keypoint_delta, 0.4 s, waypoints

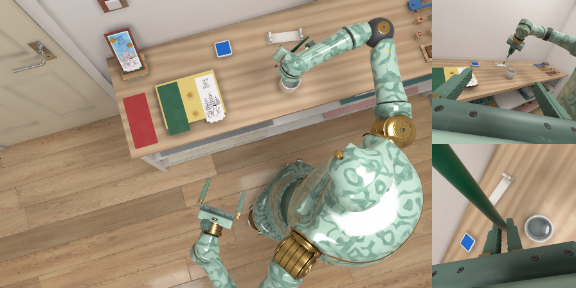R 254 1270 539, 11 83 55, 83 23 -51, 11. L 23 1198 55, 32 7 94, 95 -5 -32, 110. Base. Camera 1471, -1 99 16, 100 1 0

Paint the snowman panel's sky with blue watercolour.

R485507456526481518512474532 L500500500 B501500500
